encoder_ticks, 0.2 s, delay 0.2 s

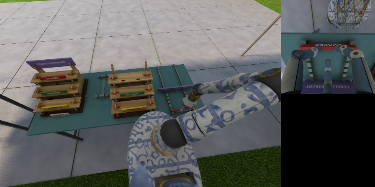R joints 80 49 38 130 -74 32 -41, 241 -242 77, -2 0 -100, 49 87 -1, 39, tips 0 -28 147, 24 13 147, -24 14 147. Torso joints 593. Base. Head -7 60. Camera -62 143 847, 53 -6 -85, -12 -99 -1
2962,2611,2475,3528,1202,2409,1578,39,0,-28,147,24,13,147,-24,14,147,593,0,0,2048,1969,2734

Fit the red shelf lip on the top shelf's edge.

2940,2639,2446,3517,1163,2394,1617,39,0,-28,147,24,13,147,-24,14,147,593,0,0,2048,1968,2734
